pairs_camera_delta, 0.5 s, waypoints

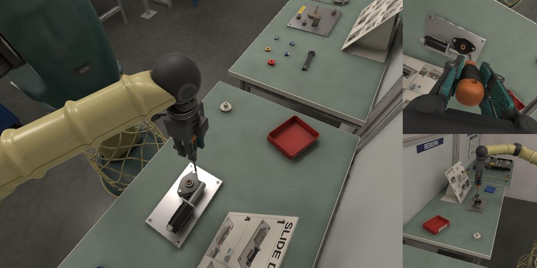R -27 33 581, 7 56 83, 46 -75 47, 30. Camera 746, -8 -56 -83

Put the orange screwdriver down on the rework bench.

position x=+85 y=-56 z=+49 rotation rx=+1.3 ry=+10.5 rz=+14.7 grip=-9
